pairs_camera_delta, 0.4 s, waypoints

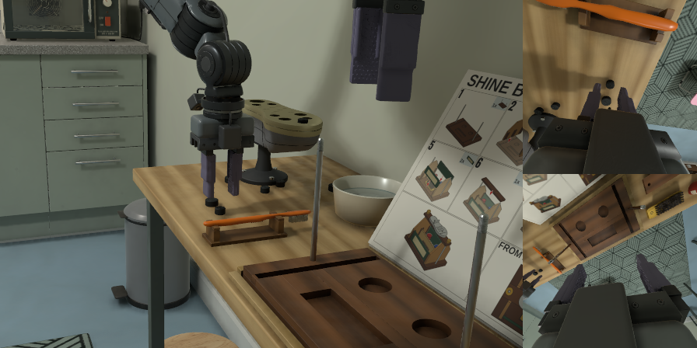R 110 -89 588, -4 96 28, 8 28 -96, 94. L -68 24 1050, -4 96 28, -92 8 -39, 33. Base. Camera 367, 4 -96 -28

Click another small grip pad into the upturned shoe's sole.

R: position x=+0 y=+0 z=+0 | L: position x=-3 y=+25 z=+7 | base forward=+0 left=+0 turn_left=+0.0
